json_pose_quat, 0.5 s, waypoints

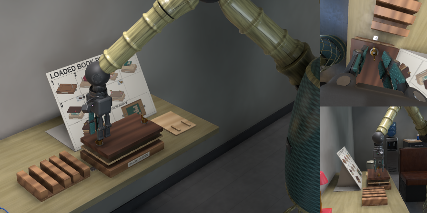R 833 -212 155, 0 0 -100, 66 -75 0, 40. Camera 629 1368 1139, -1 -87 -49, -100 0 3
{"arm": {"position": [0.833, -0.212, 0.155], "rotation": [0.002, -0.935, -0.355, -0.002], "gripper": 0.040}}

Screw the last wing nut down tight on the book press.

{"arm": {"position": [0.794, -0.172, 0.222], "rotation": [-0.109, -0.928, -0.353, -0.052]}}
